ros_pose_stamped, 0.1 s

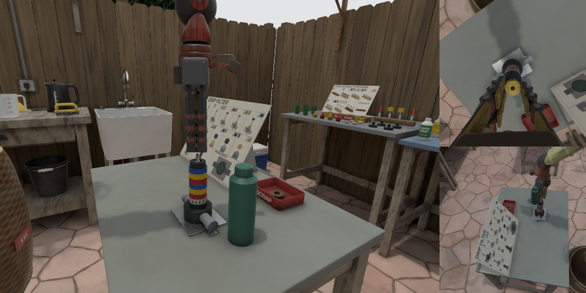R 587 -26 202, 0 0 -100, 27 96 0, 27. Base. Camera 481 -540 338, 29 92 -27, 96 -29 2
pose: {position: {x: 0.5873, y: -0.0265, z: 0.2016}, orientation: {x: 0.137, y: 0.991, z: -0.001, w: 0.002}}
gripper: {position: 0.0267}
base: {forward: 0.0000, left: 0.0000, turn_left: 0.000}

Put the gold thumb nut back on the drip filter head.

pose: {position: {x: 0.5869, y: -0.0273, z: 0.1980}, orientation: {x: 0.137, y: 0.991, z: -0.001, w: 0.002}}
gripper: {position: 0.0000}
